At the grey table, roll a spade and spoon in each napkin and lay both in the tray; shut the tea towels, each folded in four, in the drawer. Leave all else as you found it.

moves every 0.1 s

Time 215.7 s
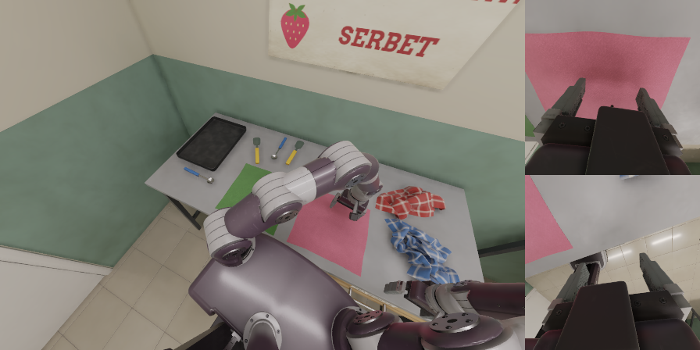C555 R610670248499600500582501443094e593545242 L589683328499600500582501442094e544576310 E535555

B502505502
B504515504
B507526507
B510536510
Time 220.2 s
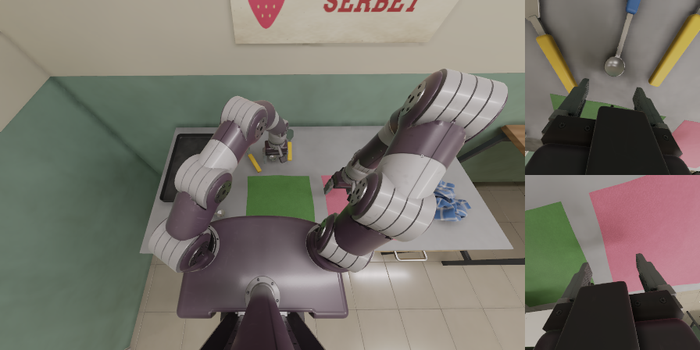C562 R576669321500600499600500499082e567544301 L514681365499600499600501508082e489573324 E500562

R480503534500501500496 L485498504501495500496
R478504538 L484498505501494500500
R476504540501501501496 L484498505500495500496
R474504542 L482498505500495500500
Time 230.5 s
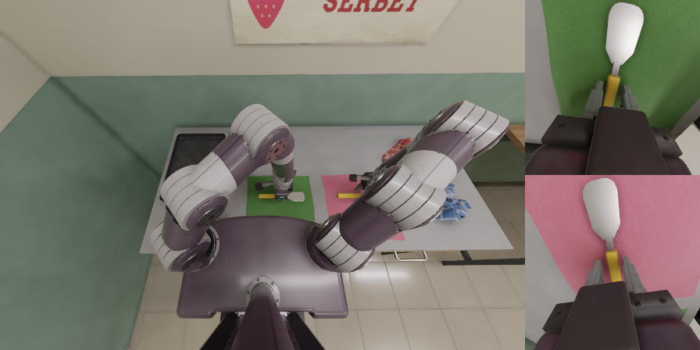C562 R607683321500600500502500400038e589560304 L517684320500600500500500400034e497561303 E500562

R495480503500497500500 L494481497500500500506
R494484503500497500500 L493484497
R493489504500494500500 L492490497
R492495506500490500500 L491496496
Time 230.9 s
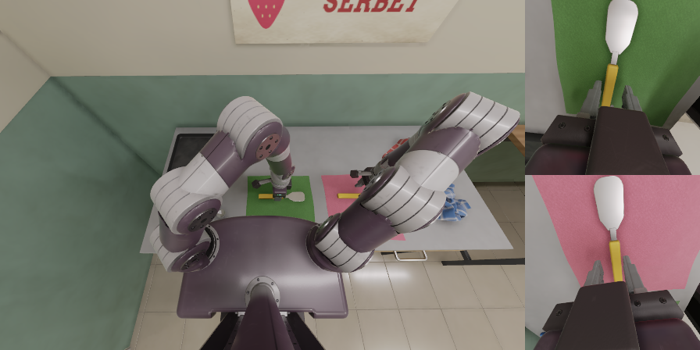C562 R605676323500600500508500400038e585555303 L515677320500600500500500400040e494556301 E500562

R488499509500486500503 L488499495
R483500512500485500500 L483500495500501500500
R479500515500485500500 L479500495
R475500518501485500500 L476500494
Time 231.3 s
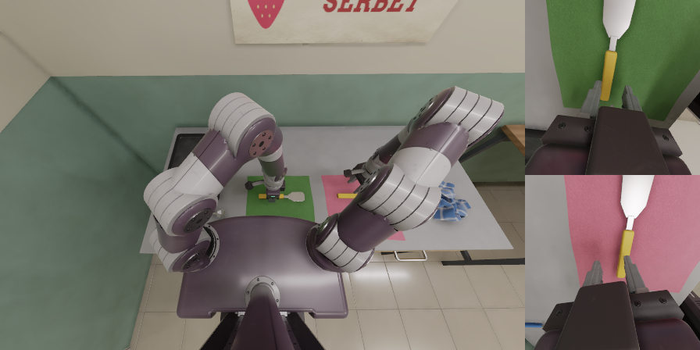C562 R598677329500600500530499405041e581555307 L508677318500600500499500400040e491554301 E500562

R471500521501486500500 L473500493
R468500523500486501500 L470501492
R466501526500485501500 L468501493
R463501529501485500500 L466501493
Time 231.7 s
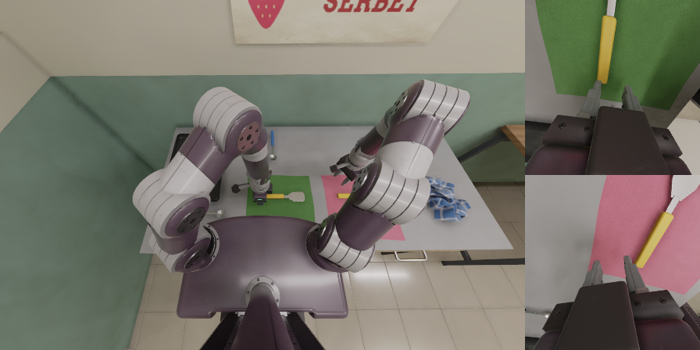C562 R586677339500600500550500414041e572556314 L496678315500600500499500400040e485552302 E500562

R460500530501485500500 L464500492
R459500531500485501500 L463500492500501500500
R458501532500486501500 L462501492
R457501533501485501500 L461501492
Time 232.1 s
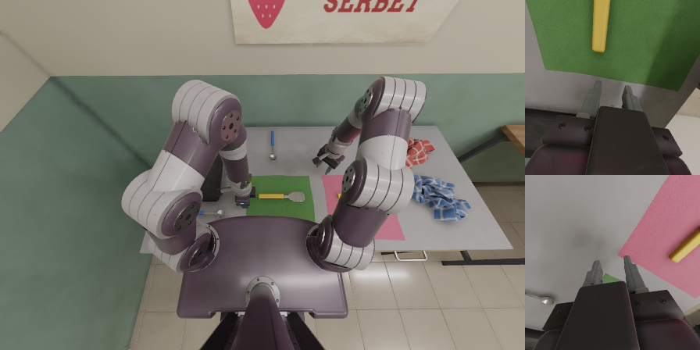C562 R568678353500600499569499427041e560559321 L480678312501600500498500400040e476551306 E500562

R457501533501485501500 L461500492
R456501534501485501500 L460500492500500501500
R457501533501486500500 L461501492
R457501533501485500500 L462501492500501501500
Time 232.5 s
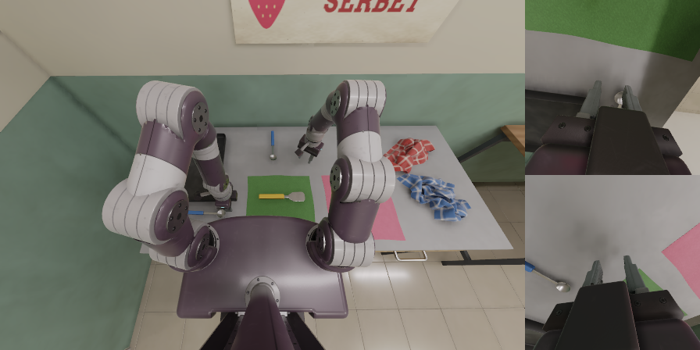C562 R550679368501600500583499445041e548565328 L463679308501600500498500400040e462552307 E500562

R459501531501485501500 L463500493
R461501530500486501500 L464501493
R463501529500486501500 L466501493e468502501
R464501528501485501500 L468501493e469502499
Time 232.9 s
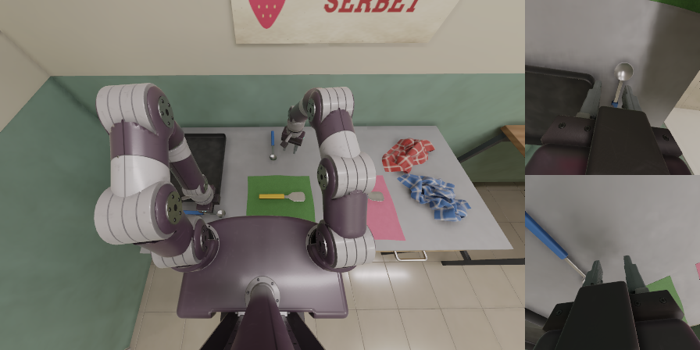C562 R533680381501600499594499465041e539573333 L447680305501600500497500400040e446552307 E500562

R467501526501485501500 L470501494500500502500e471502496
R470501523501485501500 L473501495
R473501521501485501500 L475500495500501501500
R478501518501486500500 L479500496
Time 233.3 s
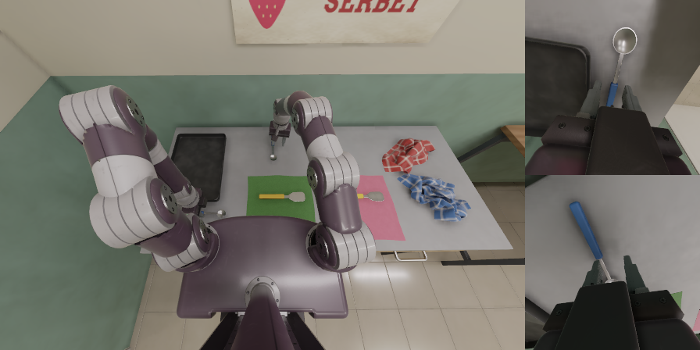C562 R519681392500600500599500487041e531583337 L435680303501600500496500400040e434553304 E500562

R484500513501489500500 L485500497
hold
hold
R501499499500500501500
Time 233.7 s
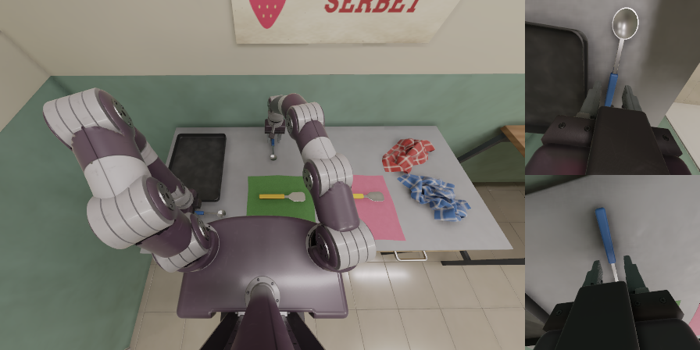C562 R515681395500600500600500497041e529587338 L431680302501600500496500400040e431553303 E500562

hold
hold
hold
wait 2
L502499499
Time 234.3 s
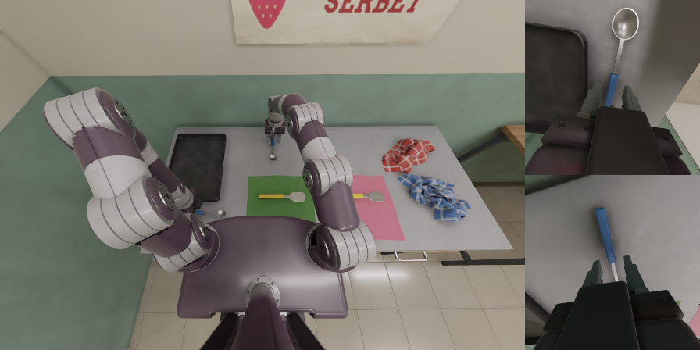C562 R515681395500600500600500497041e529588338 L431680302500600500496500400040e431553303 E500562

hold
hold
hold
R501502500500500500497 L501503499500500500497
